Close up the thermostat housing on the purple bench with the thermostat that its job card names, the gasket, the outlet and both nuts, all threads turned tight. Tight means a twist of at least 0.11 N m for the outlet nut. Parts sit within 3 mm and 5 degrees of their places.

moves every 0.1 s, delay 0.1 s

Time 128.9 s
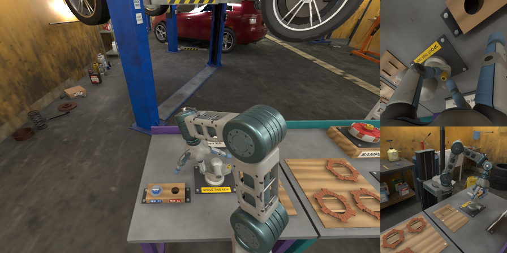C538 R514649371525597507476500597023t500480657i621500641m500522657r379500641e532556316

R500500497505444493500i503500497
R502501498506447493500m500494500r498500498
R502501499504467496500t500504501m500495500
R500501500501488498500t500498501m500495500
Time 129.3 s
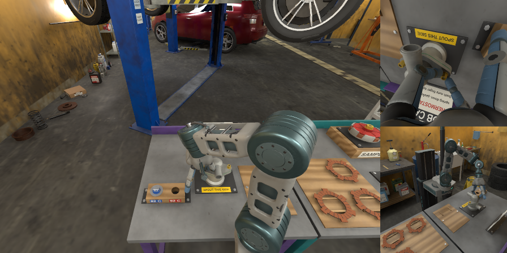C538 R513649371519593532414500552014t500484657i624500638m500517658r376500639e541553306

Rt500501499m500494497
R500501501500504501500t500507495i495500504m500487492r503500503
R500501501497524503500t500513492i493500506m500481487r506500506
R500500502494545505500t500511494m500483490r507500506
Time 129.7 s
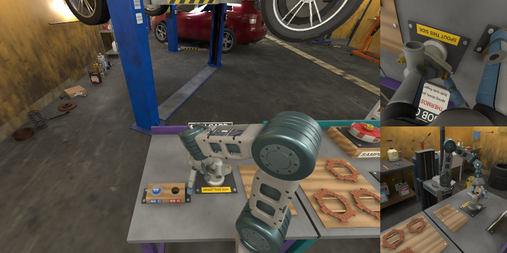C538 R513649371519593532415499552009t500486656i622500640m500514657r377500640e542553305

R499500503494556507500t500507497i493500505m500485492r508500506
R500499503496558507500t500509496i493500505m500485492r507500506
R500500503499557501500t500511494i493500505m500483490r507500505
R500500503500557494500i493500505m500481489r507500505
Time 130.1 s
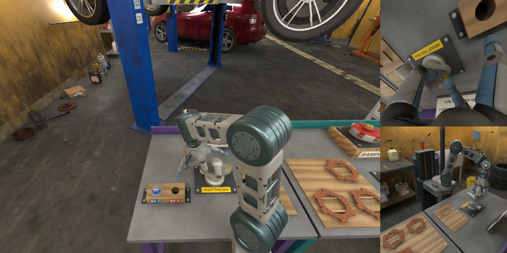C538 R513649371525597505479500598008t500486656i613500646m500514656r386500647e533555313

R500500503498557489500i493500505
R500501503496556488500t500509495i495500503m500486492
R500501503497552492500t500503499i501500499m500495498r499500499e488519532
R502500502499547497500t500499500i505500497m500501500r497500498
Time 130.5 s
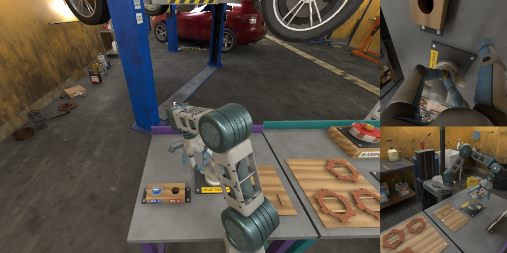C538 R513649371532592477558500582008t500486656i606500651m500513656r392500651e520561327

R503500501500535500500t500497500i505500497m500503500
R501500500500517501500t500497500m500504500
R499500500500494501500
R499500499500472501500
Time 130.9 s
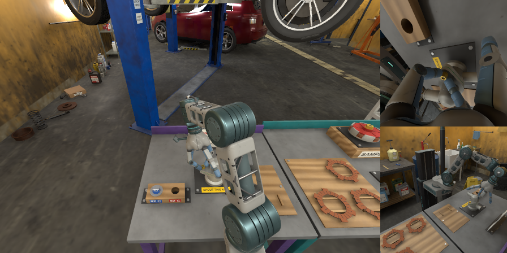C538 R513649372522591465585500553015t500483656i611500648m500516656r389500649e523563333

R498500498501458501500m500502500
R499500497503449505500
R500499496504444509500i501500499m500502500r499500499
R502499496503442511500i502500499m500502501r498500499
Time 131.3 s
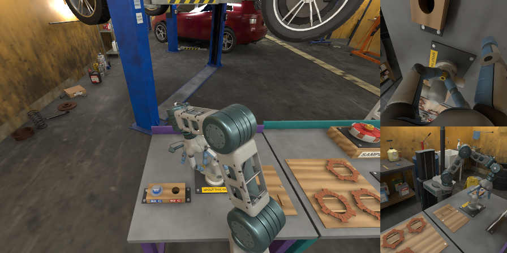C538 R514649372533593486538501592016t500482656i611500648m500518656r389500649e523562327

R501499497501443510500t500499500i504500497m500502501r496500497
R499500497501443503500t500498501i507500494m500502501r492500494
R500500497502443496500t500502501i511500491m500498501r489500491
R500500497505444492500m500497501
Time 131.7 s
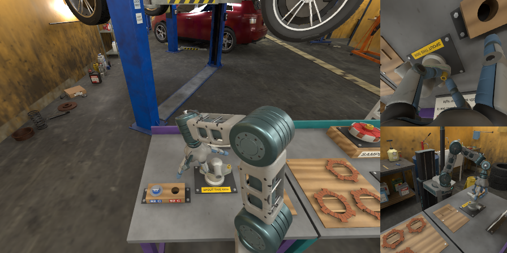C538 R513649371524596513456499590019t500481656i617500644m500520657r383500645e535555314

R502501498506448493500t500503501m500496501
R502501499504467496500t500499501m500495500
R501501500502487499500m500495500
Rt500503499m500494497
